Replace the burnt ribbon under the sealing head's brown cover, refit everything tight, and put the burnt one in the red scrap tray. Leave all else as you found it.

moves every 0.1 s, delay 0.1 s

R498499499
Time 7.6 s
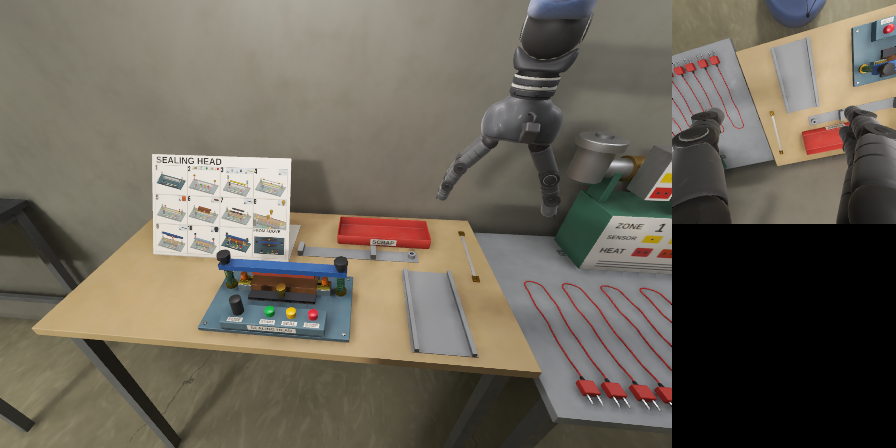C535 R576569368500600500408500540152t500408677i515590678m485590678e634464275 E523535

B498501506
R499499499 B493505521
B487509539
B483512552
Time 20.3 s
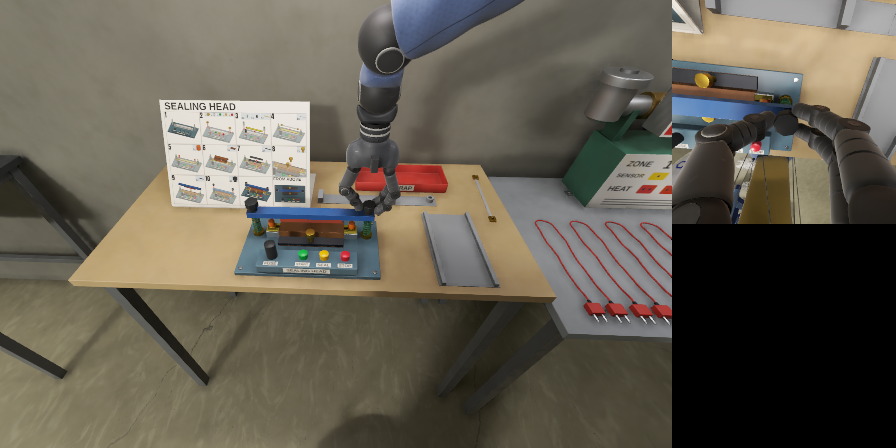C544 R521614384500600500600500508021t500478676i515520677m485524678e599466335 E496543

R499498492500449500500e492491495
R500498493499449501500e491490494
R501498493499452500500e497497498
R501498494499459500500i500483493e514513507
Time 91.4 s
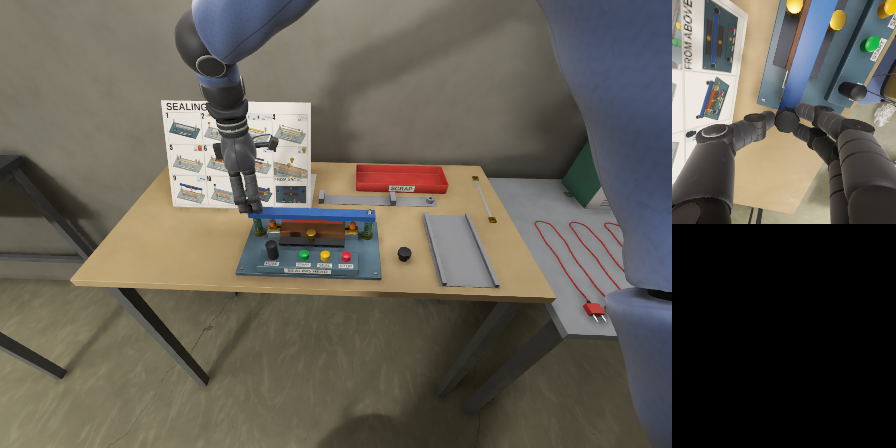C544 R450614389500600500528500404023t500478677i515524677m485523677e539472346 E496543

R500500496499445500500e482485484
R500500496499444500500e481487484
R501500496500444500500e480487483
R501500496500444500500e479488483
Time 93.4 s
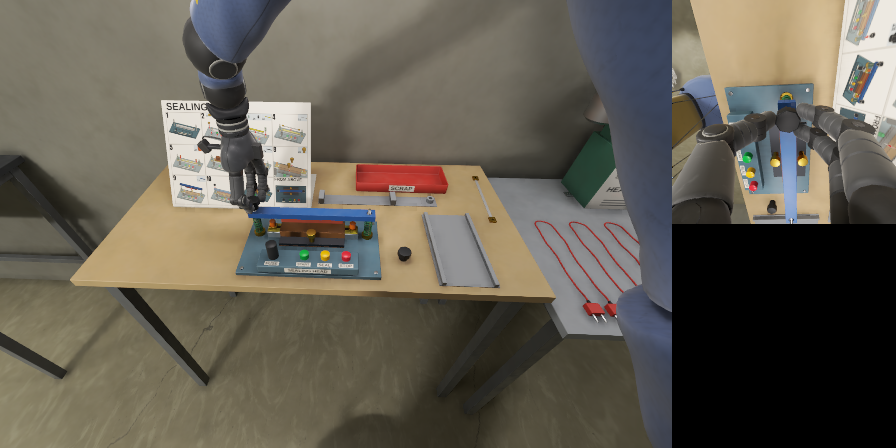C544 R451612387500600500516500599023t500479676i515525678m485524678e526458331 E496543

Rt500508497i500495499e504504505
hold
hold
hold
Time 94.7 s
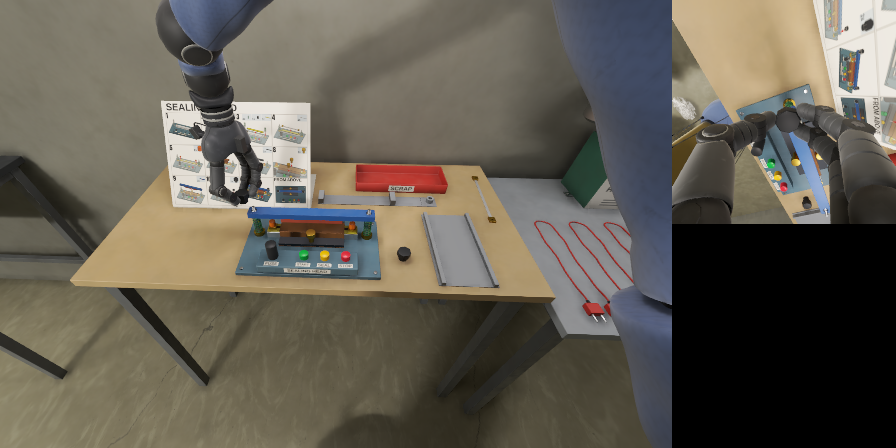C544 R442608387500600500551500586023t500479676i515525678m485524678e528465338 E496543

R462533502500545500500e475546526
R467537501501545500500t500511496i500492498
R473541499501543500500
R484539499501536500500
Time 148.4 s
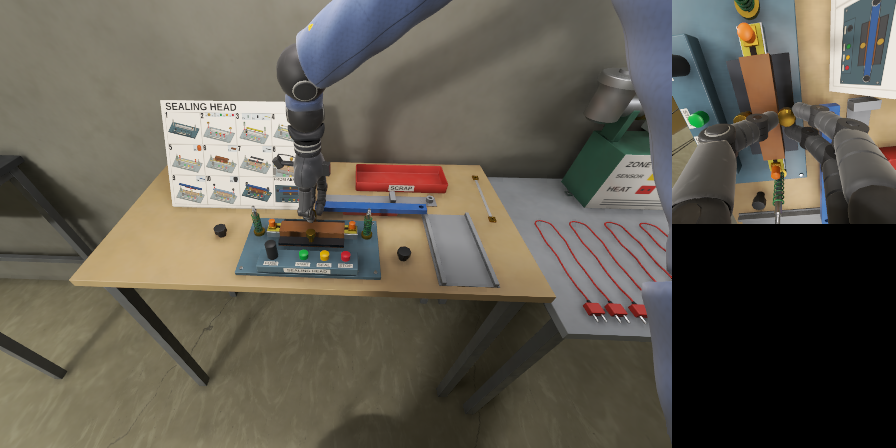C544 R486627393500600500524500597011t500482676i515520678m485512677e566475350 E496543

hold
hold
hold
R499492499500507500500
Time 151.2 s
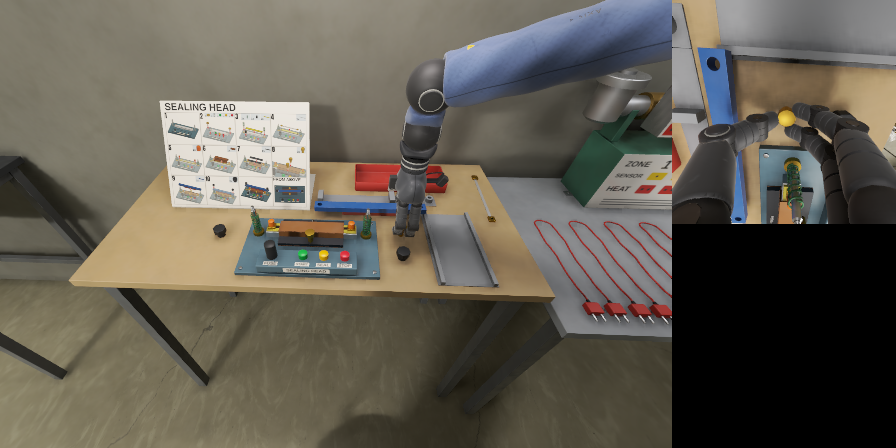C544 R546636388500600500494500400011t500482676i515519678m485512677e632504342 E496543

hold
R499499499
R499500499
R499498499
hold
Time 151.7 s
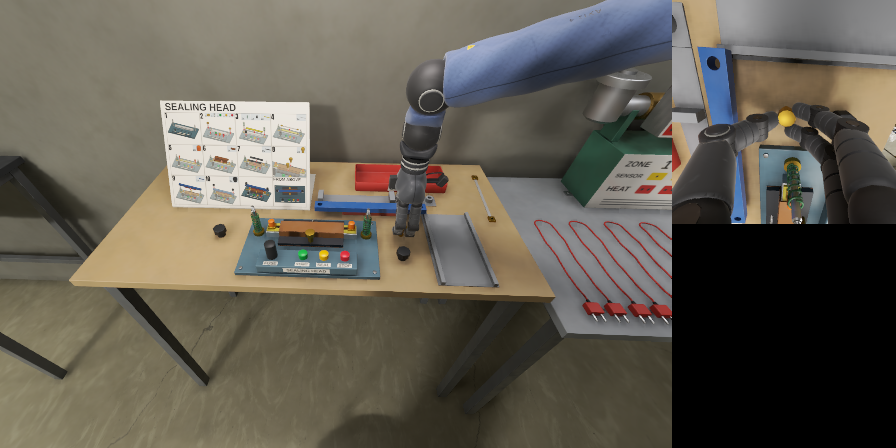C544 R546636388500600500495500400011t500482676i515519678m485512677e633504342 E496543

hold
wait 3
Rt500509497i500488496m500498500
Rt500504499i500495499m500499500
Rt500499500i500501500m500500499
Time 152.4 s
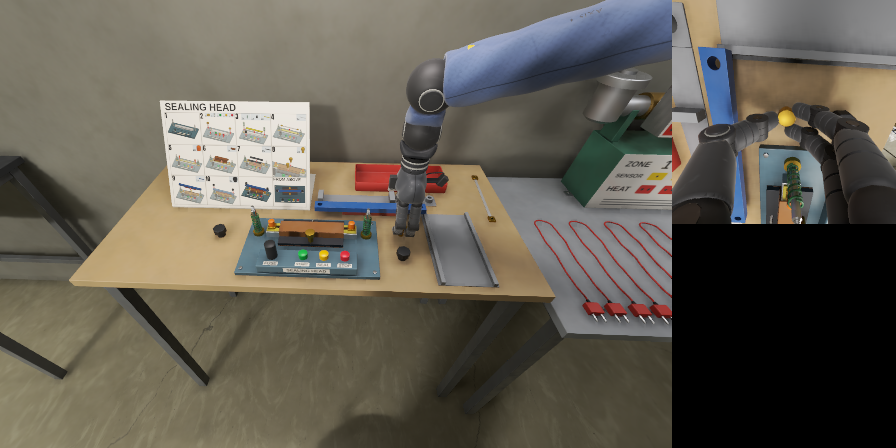C544 R546636388500600500495500400011t500482676i515520678m485512677e633504342 E496543

Rt500498500i500502500m500502500
Rt500497500i500503500m500503500
Rt500496499i500503499m500505500
Rt500491500i500509499m500515500
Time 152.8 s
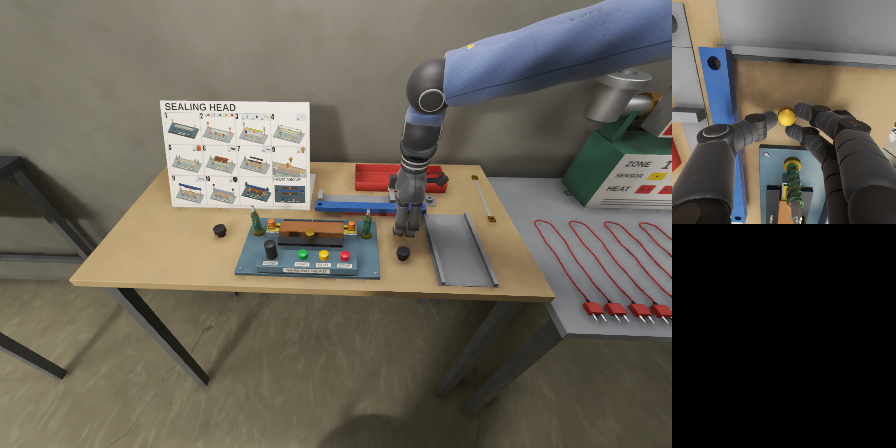C544 R546635388500600500495500400016t500480676i515522679m485513677e633504342 E496543

Ri500506500m500513501
Rm500510501
hold
hold
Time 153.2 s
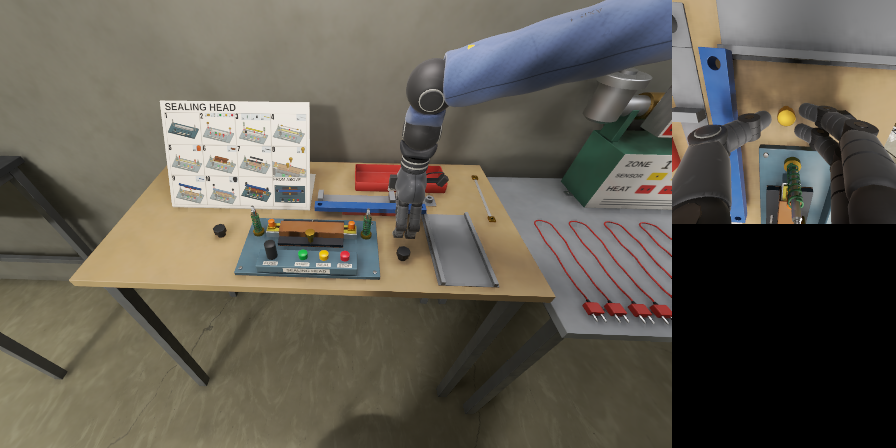C544 R546635388500600500495500400034t500471676i515529678m485527678e633504342 E496543

R499498499
R499497499
R499493499500501500500
R499488499500503500500
R498480497500509500500
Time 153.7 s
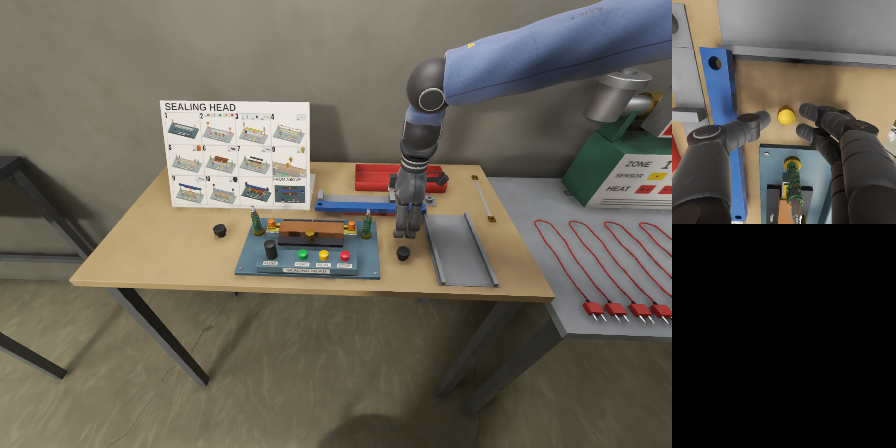C544 R545635388500600500494500400035t500471676i515529678m485528678e633503342 E496543

R495472495500515500500
R486472489500524500500e497490497
R475478482500532500500e490492503
R468487477499537499500e489503510
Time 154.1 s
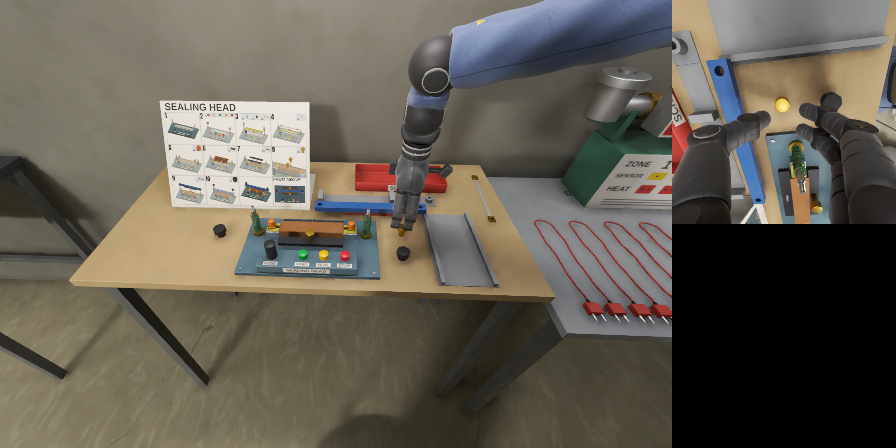C544 R543625386499600500473500404035t500471676i515529678m485528678e633499340 E496543

R466494474499538500500e487509513
R465498474499539500500e483509515
R464498475500539500500e479505516
R462498478500540500500e476503516
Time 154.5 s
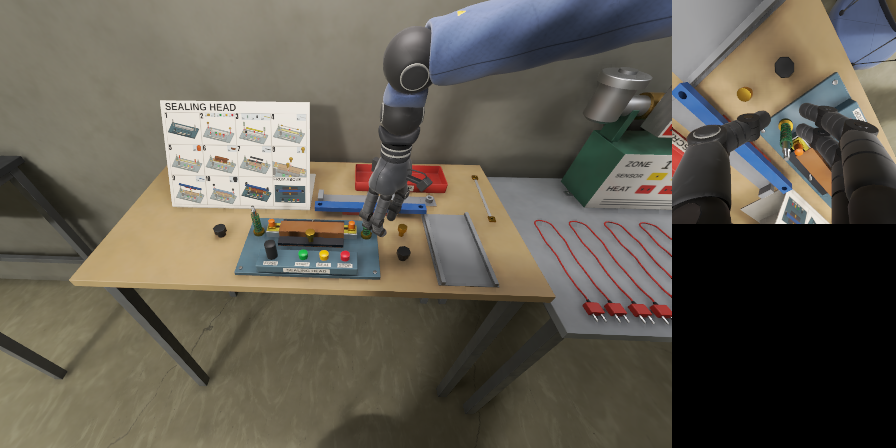C544 R530622377500600500427500432035t500471676i515529678m485528678e626500345 E496543

R460498483500540500500e472504517
R458498489499540501500e469506518
R456498497499541501500e465507519
R454498503500543501500e461501517
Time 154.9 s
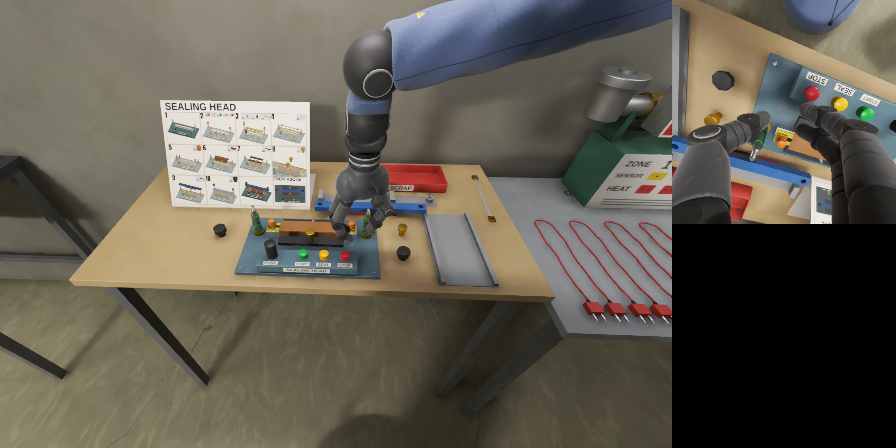C544 R513621370500600500401501483035t500471676i515529678m485528678e614501352 E496543

R455499509500543500500e458499515
R456497513500541500500e461502514
R461500513500536501500e467508513
R469505512500530501500
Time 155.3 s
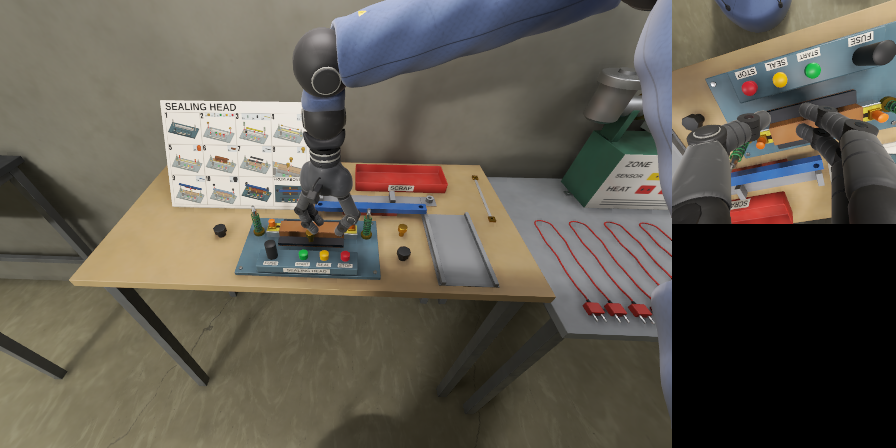C544 R495621373501600500410501544035t500471676i515529678m485528678e595500359 E496543

R482512507500521501500
R492516502501513500500
R498515499501506500500
R499510498
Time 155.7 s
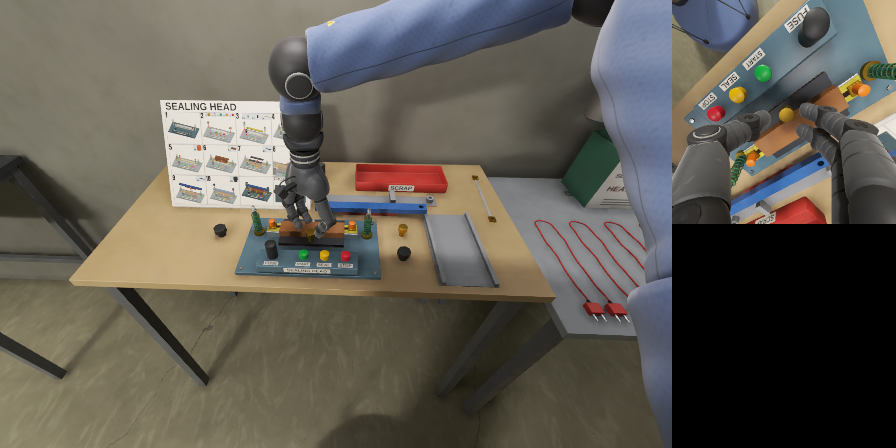C544 R486626377500600499429501571035t500471676i515529678m485528678e588506363 E496543

R500505499
hold
hold
hold
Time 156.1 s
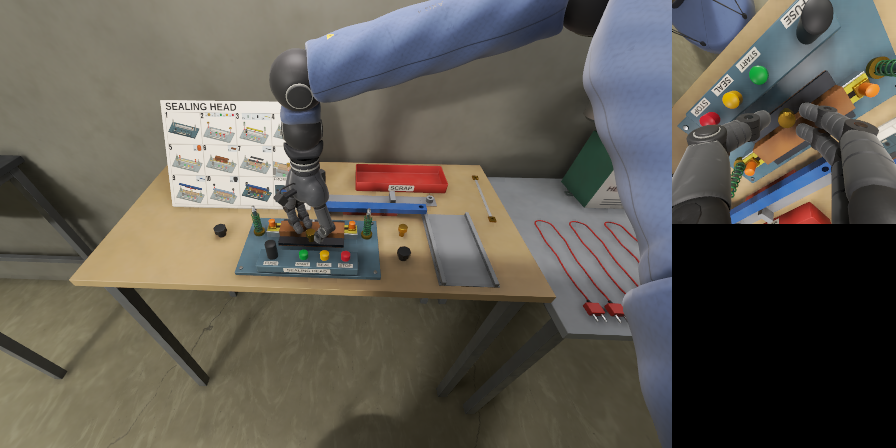C544 R486629377500600500430500572035t500471676i515529678m485528678e587508364 E496543

hold
Rt500504501i500495500m500496501
hold
Rt500504500i500494500m500495500
Rt500506500i500494500m500494500
R499499499500497500500t500506500i500494500m500494500
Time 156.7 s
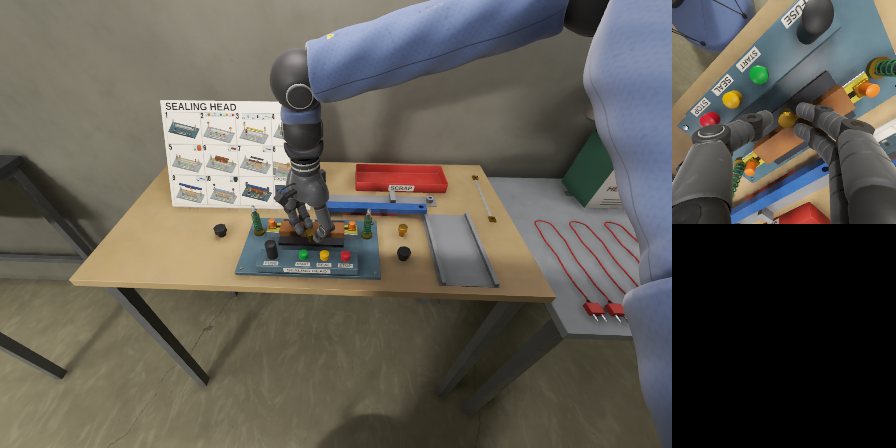C544 R486629377500600500430500572028t500474677i515524678m485524679e587508364 E496543

R499499499500493500500t500505500i500494500m500494500
R500499499500484500500t500506500i500494500m500497500
R500499499500475500500t500506500i500494500m500499499e499494498
R500499499500464500500t500501500i500499500m500497499
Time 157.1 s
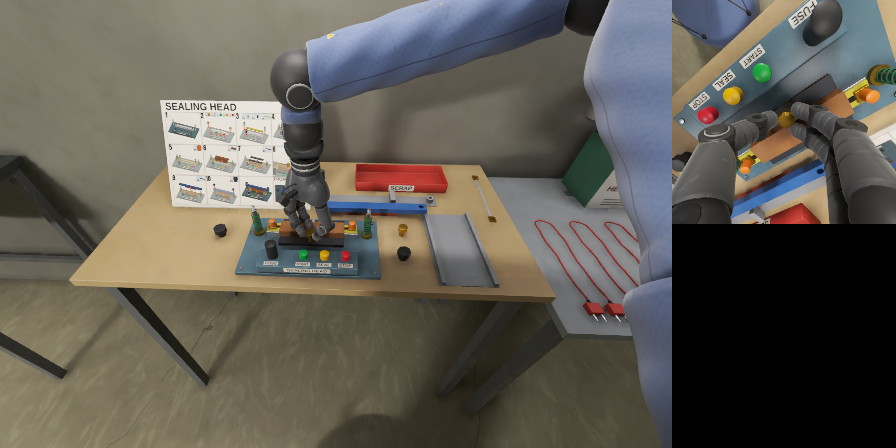C544 R486629377500600500422500563016t500481677i515518679m485519679e587508364 E496543

R499499500500455500500t500508496i500492497m500490497e497490497
R499500500500451500500t500517492i500485494m500483494
R499499500500450500500t500523488i500481491m500479491e496488496
R499499500501450500500i500483492m500481492
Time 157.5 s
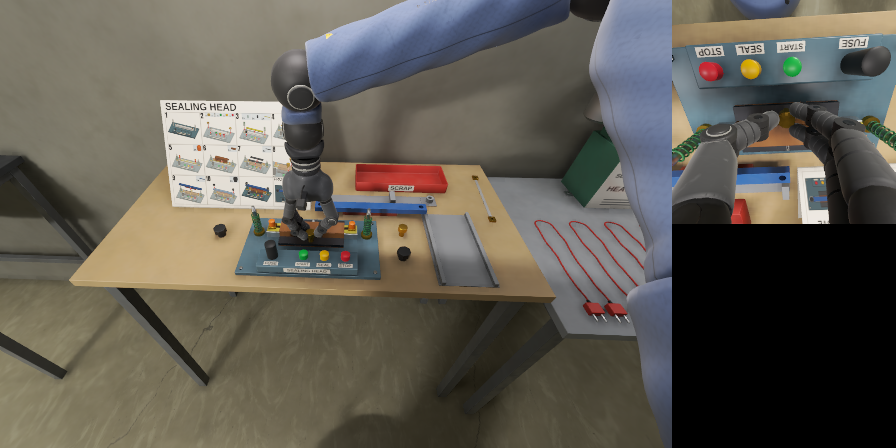C544 R487629377500600500400500508012t500482676i515515678m485518678e586503362 E496543

R498499500501450500500t500523489m500480492e494488496
R497498500500450500500i500484493
R497499499500450500500e493488496
R497499499500450500500
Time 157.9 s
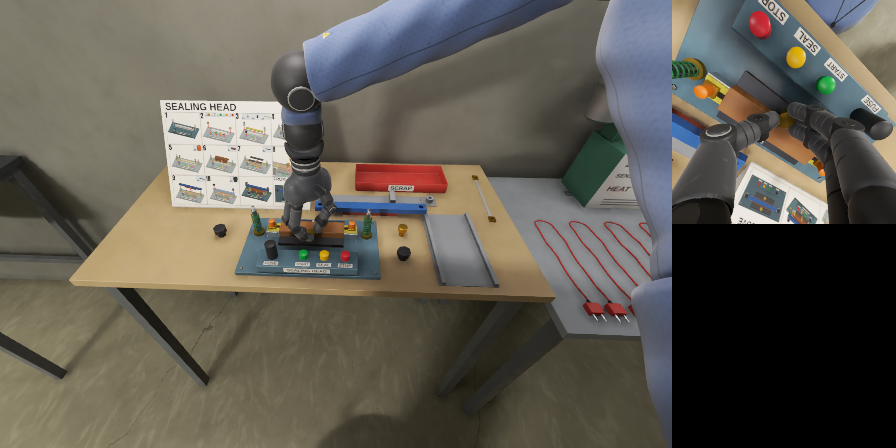C544 R486629378500600500420500439010t500483676i515514677m485517678e583497360 E496543

R497499499500450500500e493488496
R496499498500449500500
R496499498500450500500e492488495
R496499497499450500500e492488495
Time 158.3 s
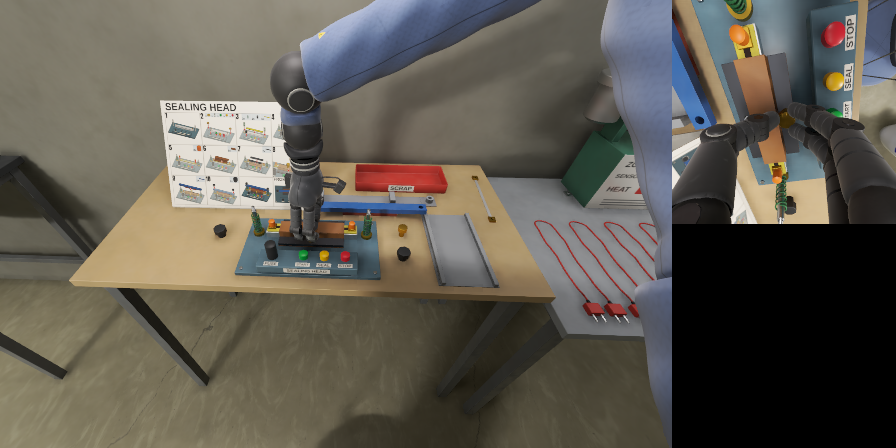C544 R486629378500600500481500402010t500483676i515514677m485517678e580492358 E496543

R496499497499450500500e491488495
R496499496500450501500e491489495
R497499495500449501500e491488494
R497499495500448500500e490488494
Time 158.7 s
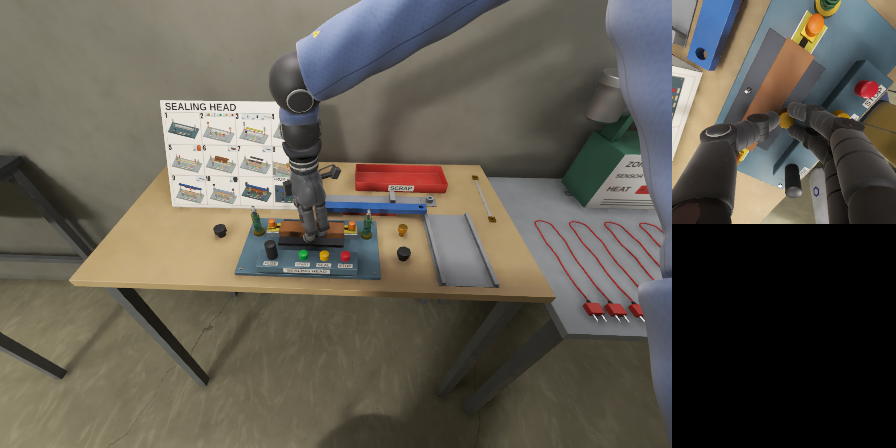C544 R485629378500600500551500414010t500483676i515514677m485517678e576486355 E496543

R497499495500448500500e489488494
R498499494500448500500e489488493
R498499494499447500500e488487493
R499500494499447500500e488488493
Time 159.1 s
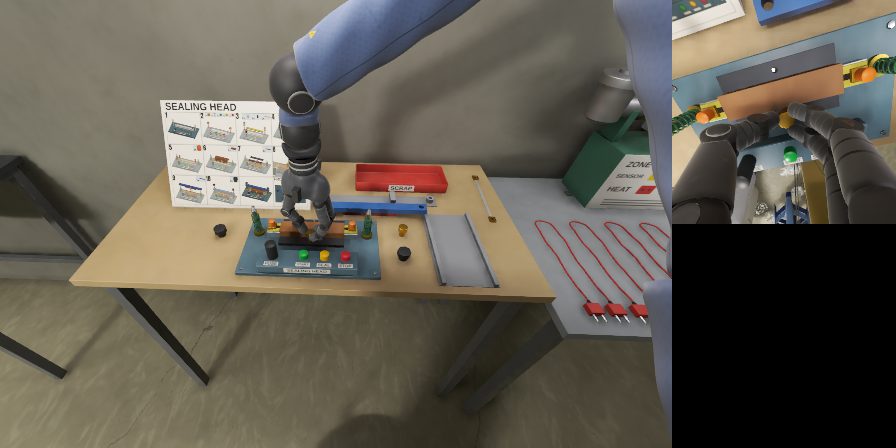C544 R485629378500600501596500473010t500483676i515514677m485517678e572479352 E496543

R499500494500448500500e488488493
R500499494500448500500e488488492
R500500494499448500500e488489493
R501500494499448500500e487489492
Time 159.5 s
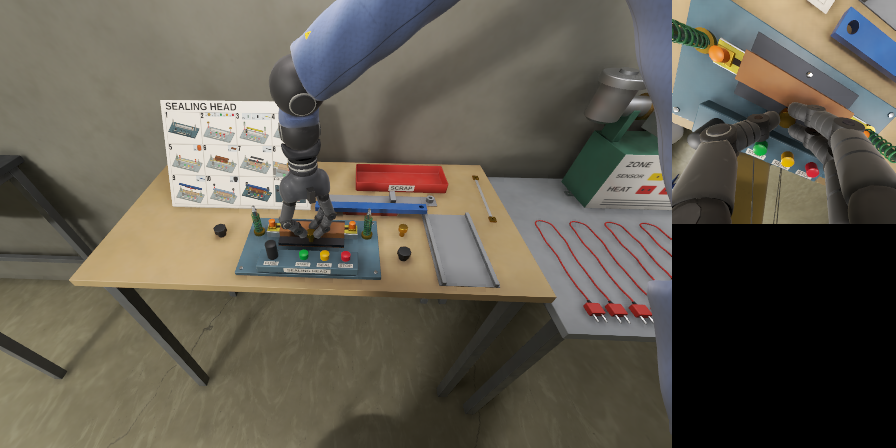C544 R485629377500600501588500547010t500483676i515514677m485517678e566473348 E496543

R502500495500449500500e491492495
R502500496500457500500e507507505
R502500496500467500500e519520514
R502500497499477500500e515517511
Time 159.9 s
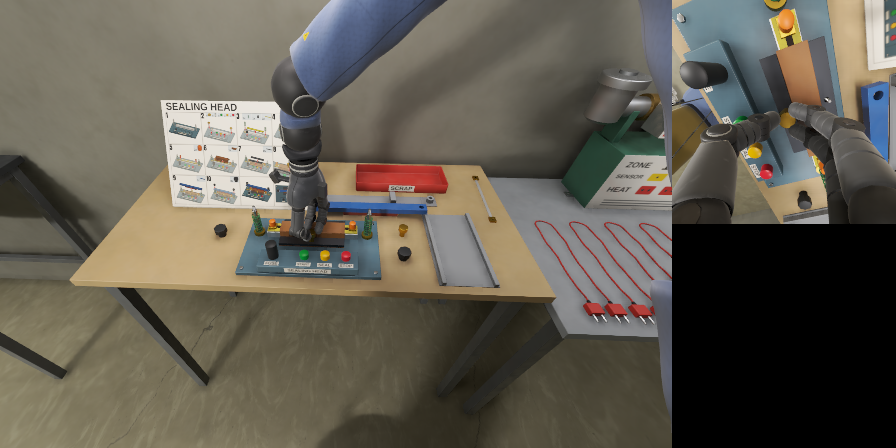C544 R486629377500600501536499593010t500484676i515515678m485518678e564470346 E496543

R501500497499485500500
R500500497500493499500
hold
hold
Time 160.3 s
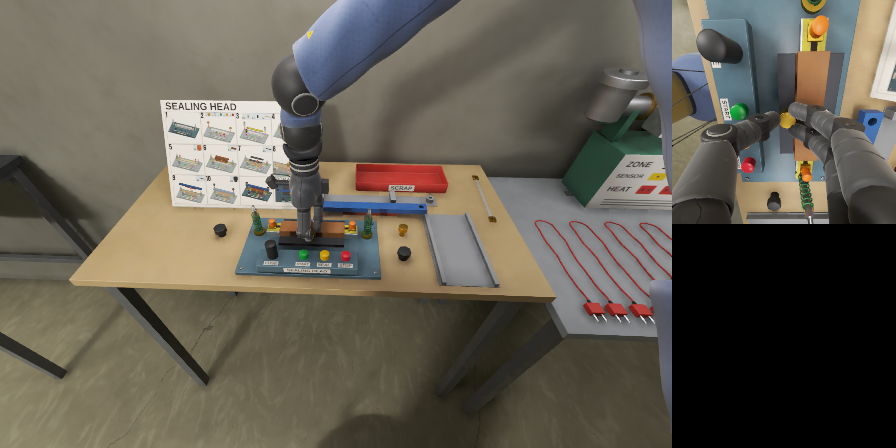C544 R485629377500600500512500599010t500484676i515515678m485518678e567473348 E496543

R499499499500500500500
hold
hold
hold
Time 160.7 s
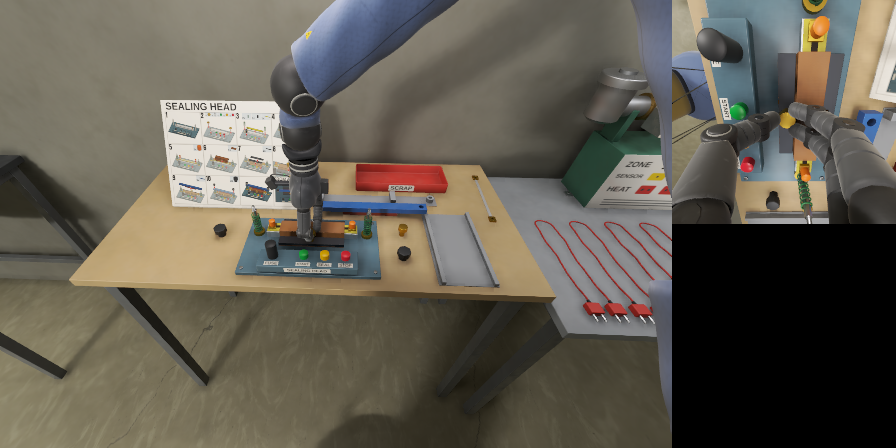C544 R485629377500600501512499599010t500484676i515515678m485518678e567472348 E496543

R499499499500500500500
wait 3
R500499498500502500500t500520491i500485494m500481493
R501500497499506500500t500509496i500493497m500491497
R500500497499514500500t500499500i500501500m500501500
R500500497500522500500t500498500i500501500m500501500
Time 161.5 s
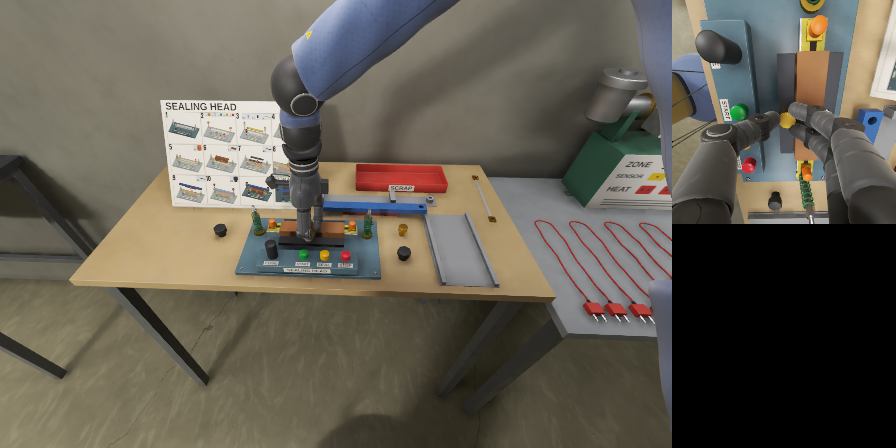C544 R485629377500600500515500599011t500484676i515515678m485518678e567473348 E496543

R500500498500534500500t500497500i500502500m500502500
R500500499500544500500t500496500i500503500m500503500e509515509
R499500499500550499500t500495500i500504499
R499500499500551499500i500504499m500502499
